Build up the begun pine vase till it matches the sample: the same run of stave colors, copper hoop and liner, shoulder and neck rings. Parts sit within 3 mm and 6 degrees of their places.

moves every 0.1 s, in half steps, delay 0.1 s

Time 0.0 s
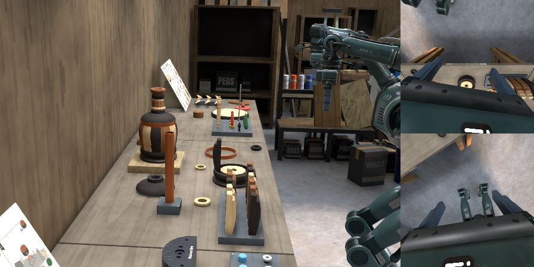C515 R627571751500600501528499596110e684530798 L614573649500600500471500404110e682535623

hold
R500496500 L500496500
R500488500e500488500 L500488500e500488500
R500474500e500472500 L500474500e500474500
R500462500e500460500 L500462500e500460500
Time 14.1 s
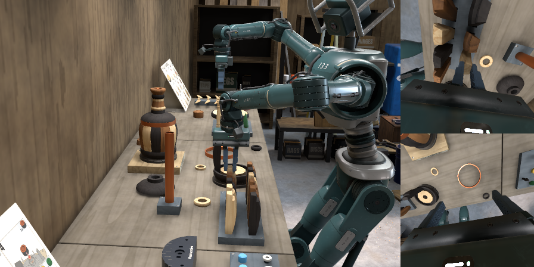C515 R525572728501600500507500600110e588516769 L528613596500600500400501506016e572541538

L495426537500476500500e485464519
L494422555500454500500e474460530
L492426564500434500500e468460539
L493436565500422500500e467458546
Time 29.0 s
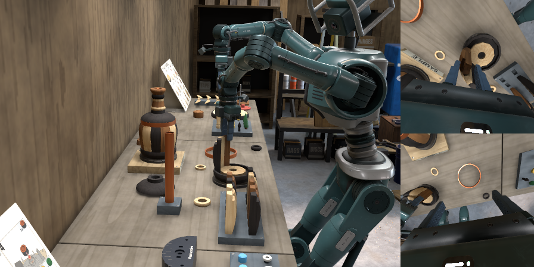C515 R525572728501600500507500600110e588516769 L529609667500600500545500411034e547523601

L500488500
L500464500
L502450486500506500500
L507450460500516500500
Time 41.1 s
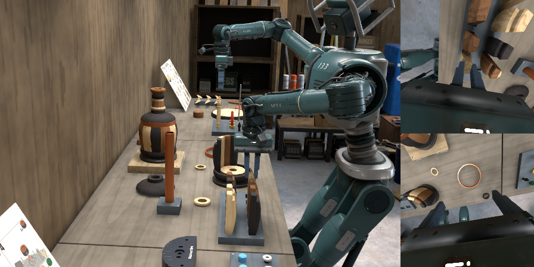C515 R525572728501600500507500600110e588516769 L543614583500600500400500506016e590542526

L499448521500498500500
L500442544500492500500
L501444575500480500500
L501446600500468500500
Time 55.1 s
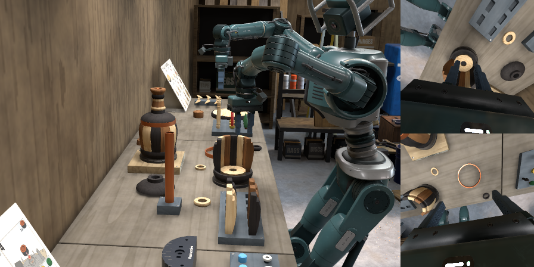C515 R525572728501600500507500600110e588516769 L541596633500600501405500469034e556521565

L473500380499522499500
L471502379499524501500
L471506379499524501500
L471510379499524499500e562530438
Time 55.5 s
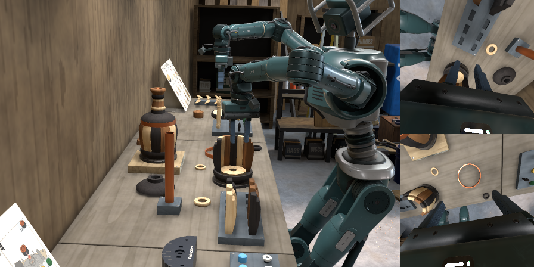C515 R525572728501600500507500600110e588516769 L535595608500600501401500486034e569526544

L471514379499522499500
L471518382499522501500
L474528390499518501500
L478536404497512500500
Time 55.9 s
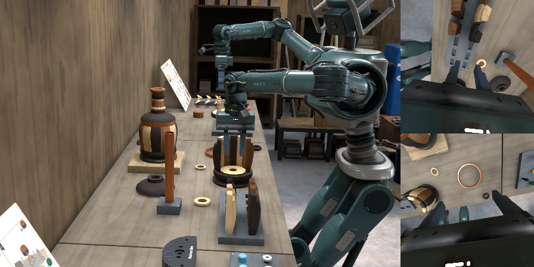C515 R525572728501600500507500600110e588516769 L529599583500600501400500502034e582534532

L486540434
L492540468500502500500
L498530490
L499516499e499494501
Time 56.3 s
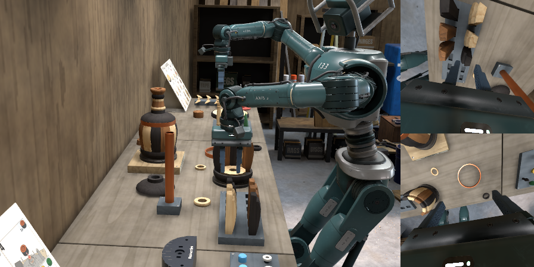C515 R525572728501600500507500600110e588516769 L527607571501600501400501506034e587539528

L499506501e499492501
hold
hold
hold
L500514500
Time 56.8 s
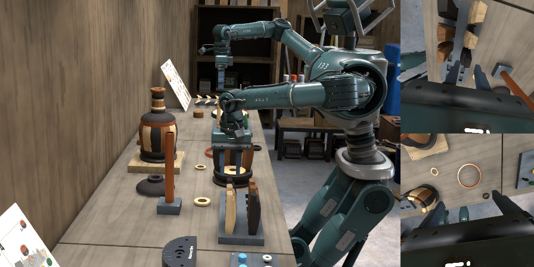C515 R525572728501600500507500600110e588516769 L527608571500600501400500506034e587539529

L499526501
L499530501
L500526500499500501466
L500516500
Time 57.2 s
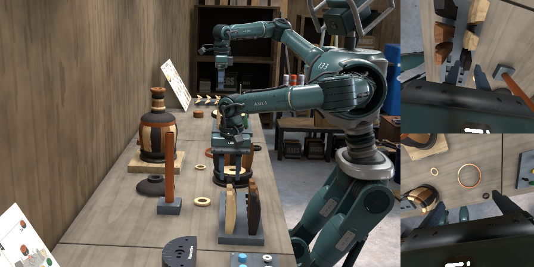C515 R525572728501600500507500600110e588516769 L526612571501600501400501506034e586540529

L501506501500500500500
L500500500
hold
hold
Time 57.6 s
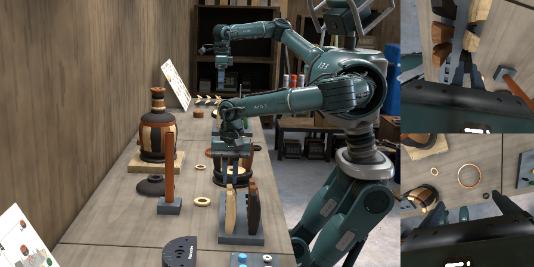C515 R525572728501600500507500600110e588516769 L526614571500600501400500506016e585540529

L500496500
L500480500
L500462503
L506452520
L511448541
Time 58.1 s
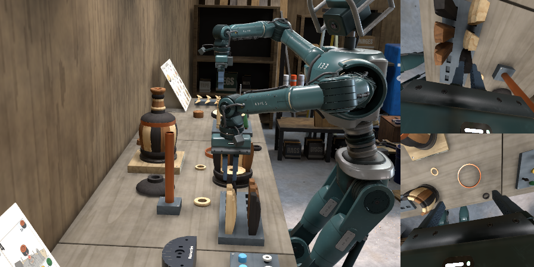C515 R525572728501600500507500600110e588516769 L526611572500600501400500506016e586540529

L520450572
L528456595
L533464608
L533468614
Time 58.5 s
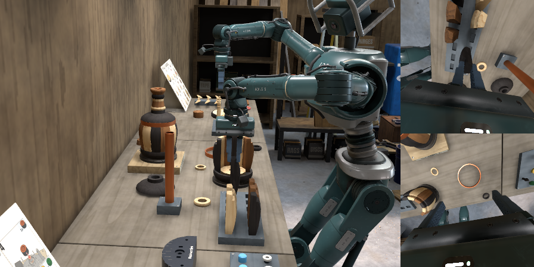C515 R525572728501600500507500600110e588516769 L531600585500600500400500506016e582536531

L534474615e443462551
L534478615e441458562
L534482615e440460572
L536486616e440466581
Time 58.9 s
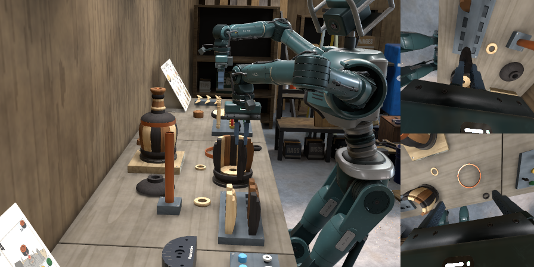C515 R525572728501600500507500600110e588516769 L538595609500600500400500506016e570528542

L536490616e442470591
L534494615e446474598
L534502615e450480605
L531512610
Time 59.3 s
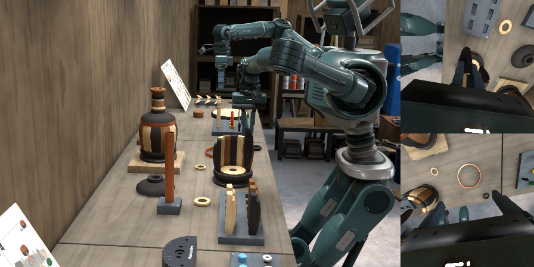C515 R525572728501600500507500600110e588516769 L545592633500600500400500505016e558521561

L525524587
L517534558
L508540527
L502538507
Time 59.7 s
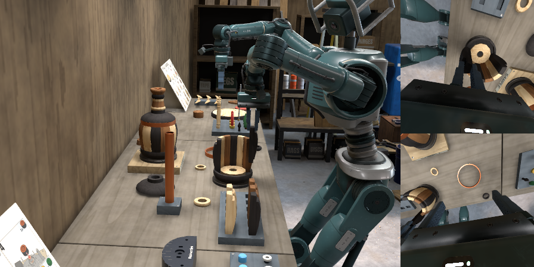C515 R525572728501600500507500600110e588516769 L551597651500600500400500506016e550521579

L499524501
L500512500
hold
hold
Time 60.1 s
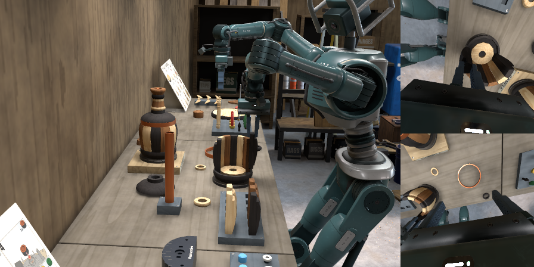C515 R525572728501600500507500600110e588516769 L551603653500600500400500505016e549524581

hold
L497502500
L496504502
L494506503
L494506503
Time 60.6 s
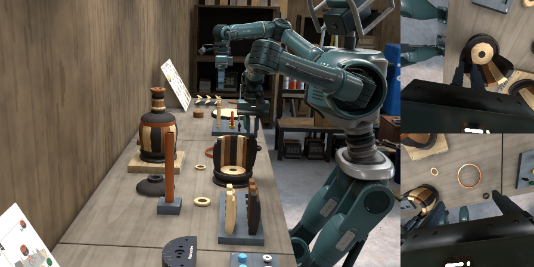C515 R525572728501600500507500600110e588516769 L550603653500600500400500506016e549524581

L493506504
L493506504
L494508503e499498507
L497510500499500501500
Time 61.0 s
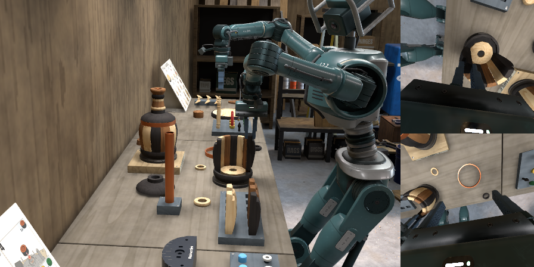C515 R525572728501600500507500600110e588516769 L549605654500600500400500506016e548525582

L500510500
L500510500
L500510500
L500510500
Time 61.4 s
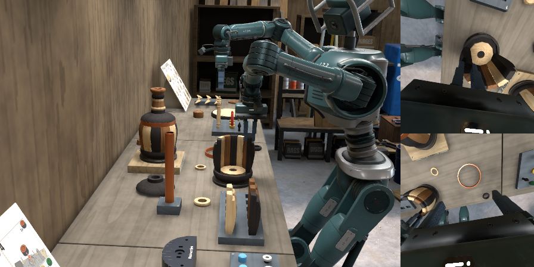C515 R525572728501600500507500600110e588516769 L549607654500600500400500506016e548525583

L500510500
L500510500
L500508500
hold
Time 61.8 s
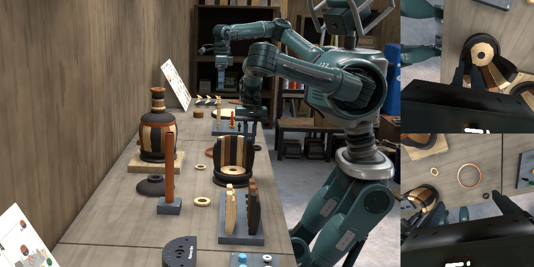C515 R525572728501600500507500600110e588516769 L549609654500600500400500506016e547527584

hold
L500502500500500500518
hold
hold
hold
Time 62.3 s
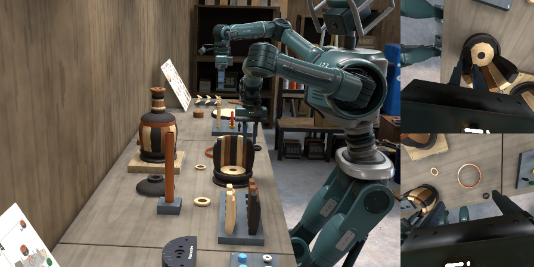C515 R525572728501600500507500600110e588516769 L549609654500600500400500506027e547527584

hold
hold
L500488500
L500464500
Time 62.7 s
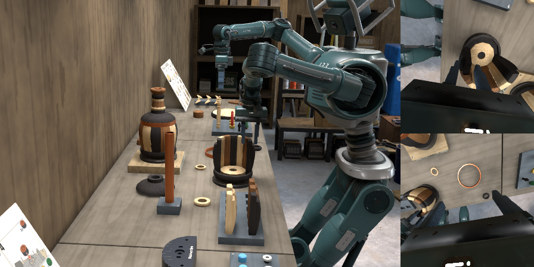C515 R525572728501600500507500600110e588516769 L549609654500600500400500506034e547527584

L495450485
L489452459
L483462428e529484423
L476470400e541490401
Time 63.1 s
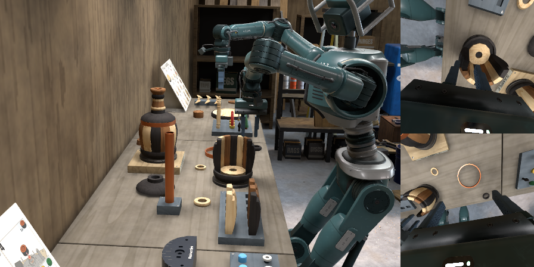C515 R525572728501600500507500600110e588516769 L548601650500600500400500506034e550523578

L471478382e552502387
L471486376e559514388
L470492375e565520396
L470496375e570526406
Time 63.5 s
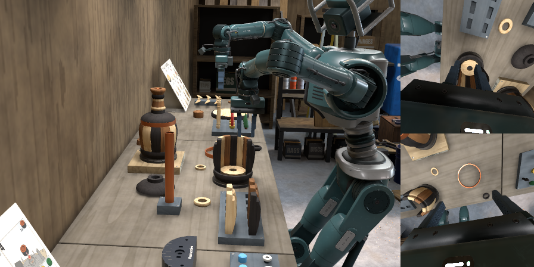C515 R525572728501600500507500600110e588516769 L542596627500600500400500506034e560524556

L470498375e571530416
L470502375e572532427
L468504374e569534439
L467508375e565534449
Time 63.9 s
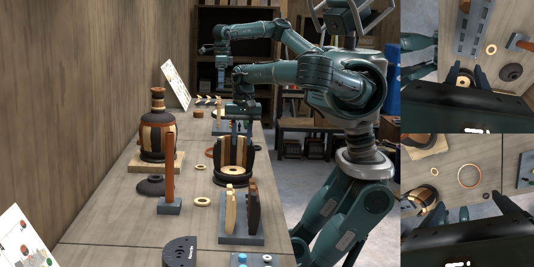C515 R525572728501600500507500600110e588516769 L536595601500600501400500506034e575530537

L467514375e558534459
L468520374499500499500e550532468
L471526382e539530476
L475534399e529522484
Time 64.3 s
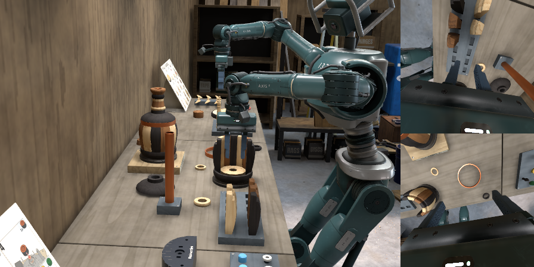C515 R525572728501600500507500600110e588516769 L529598575500600501400500506034e588537528

L481540427
L489540462
L495532487
L500518497
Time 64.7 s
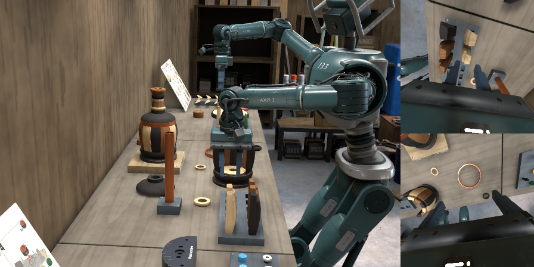C515 R525572728501600500507500600110e588516769 L526605559501600501400501506034e592541526

L500508500
hold
hold
hold
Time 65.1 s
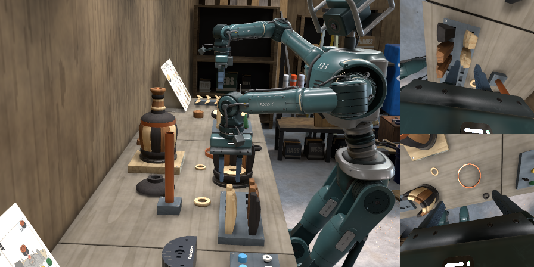C515 R525572728501600500507500600110e588516769 L526608559500600500400500506034e592542526

L501512501
L503526500
L503532500
L501528499500500500466
L500516500
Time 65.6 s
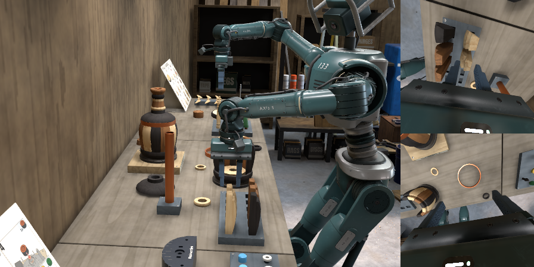C515 R525572728501600500507500600110e588516769 L526612559500600500400500506034e592542526

L500506500
hold
hold
hold
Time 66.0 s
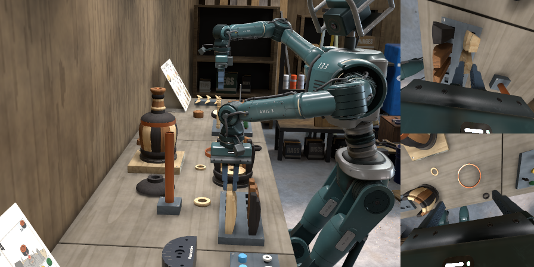C515 R525572728501600500507500600110e588516769 L526614559500600500400500506016e591543526

L500496500
L500480500
L499462504
L505450521500502500500
L511448546500504500500
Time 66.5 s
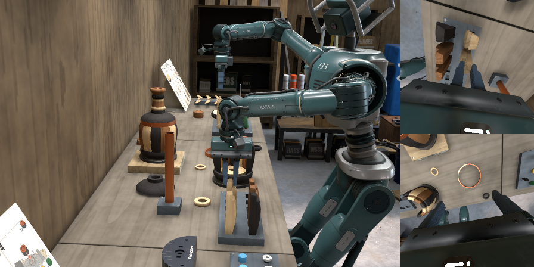C515 R525572728501600500507500600110e588516769 L526609559500600500400500506016e592542526

L519450579500510500500
L525456601500516500500
L530464614500522500500e457470525
L529470618501524499500e450462532
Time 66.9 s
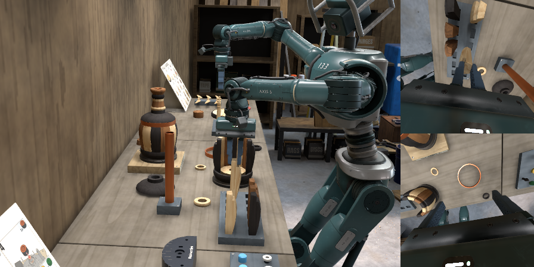C515 R525572728501600500507500600110e588516769 L530599577500600500401500515016e589539528

L530474619501524499500
L530478619501524499500
L530482622501526501500
L530488622501526501500e431464570
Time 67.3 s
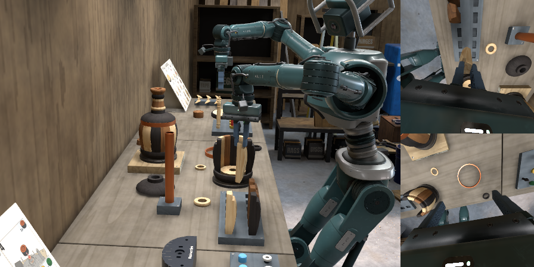C515 R525572728501600500507500600110e588516769 L538594605500600499406500534016e573530539

L530492622501526499500e431464578
L530494622501524499500e433468591
L530502619500522500500e436478599
L528508615501518501500e445486599
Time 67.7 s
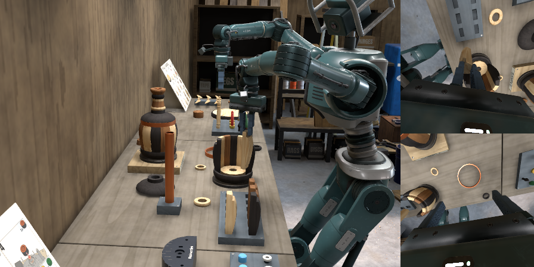C515 R525572728501600500507500600110e588516769 L544593630500600499414500550016e559523558

L522522593503512500500e456500585
L516534565e469506564
L508542532e480516536
L502540510
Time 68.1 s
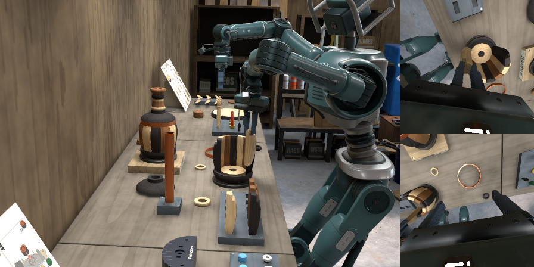C515 R525572728501600500507500600110e588516769 L548598644500600499416500555016e552523571

L499526501
L499512499
hold
hold
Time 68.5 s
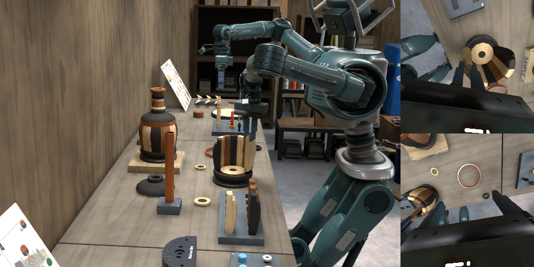C515 R525572728501600500507500600110e588516769 L548603645500600500416500555016e550526573

hold
L500502500
L499504504
L497508506
L496508507
L496508507500502500500
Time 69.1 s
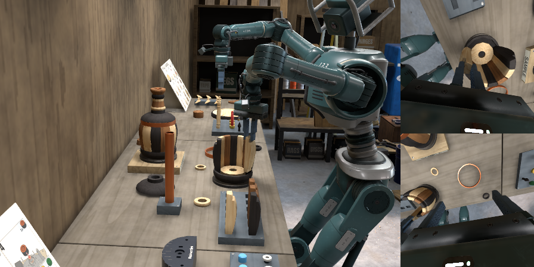C515 R525572728501600500507500600110e588516769 L547604645500600500416500555016e550527574

L497508506
L500510503
L500512500
L500512500
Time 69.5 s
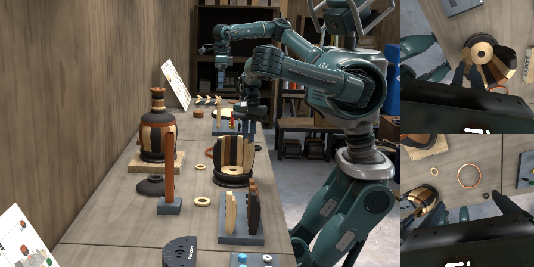C515 R525572728501600500507500600110e588516769 L547606647500600500417500555016e549528575

L500512500
L500510500
L500510500
L500508500
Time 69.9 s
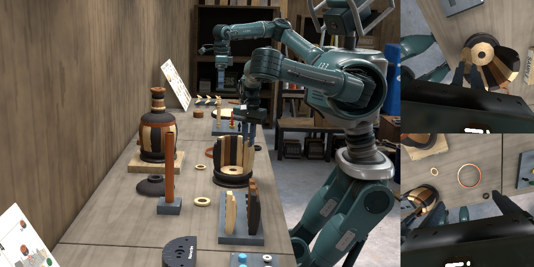C515 R525572728501600500507500600110e588516769 L547608647500600500417500555016e549529575

hold
L500502500
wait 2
L501502499500500500518
hold
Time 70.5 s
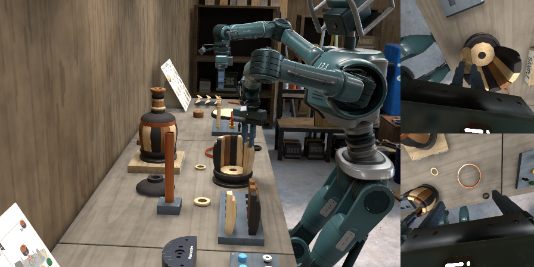C515 R525572728501600500507500600110e588516769 L547609647500600500417500555016e548530575

hold
hold
hold
hold
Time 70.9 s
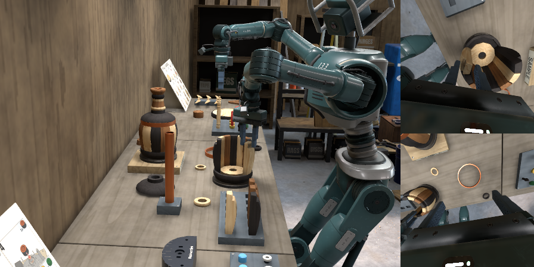C515 R525572728501600500507500600110e588516769 L547609646500600500417500555034e549530575

L500488500
L500466500
L500452489500498500500
L498452468500496500500e522474465
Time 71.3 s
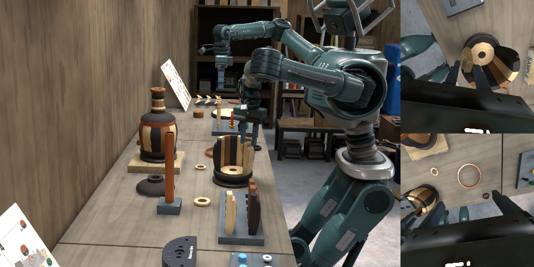C515 R524572728501600500507500600110e588516769 L547606646500600500417500555034e549529575

L496460438500492500500e534476438
L493466408500486500500
L494476390500478500500
L494486381499474499500
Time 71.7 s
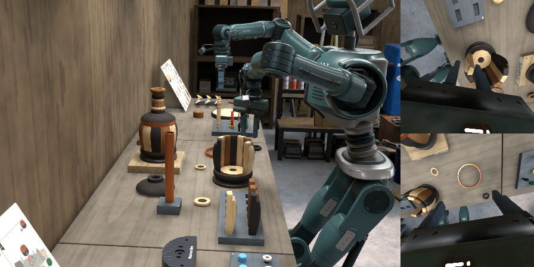C515 R525572728501600500507500600110e588516769 L546597635500600500414499550034e556524562

L493492380499472499500e578518400
L493498380499472499500e585522407
L494502378499472499500
L494508378499472499500
